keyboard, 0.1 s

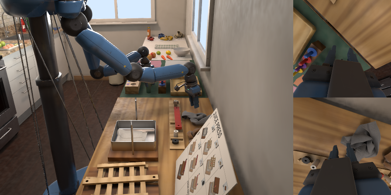R 263 646 1378, 19 98 2, 37 -5 -93, 29. L 7 616 1662, 18 98 -1, -87 15 -48, 39. Base. Camera 709, -1 40 92, 100 3 0

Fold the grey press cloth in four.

R> r1 i1 e3 z2
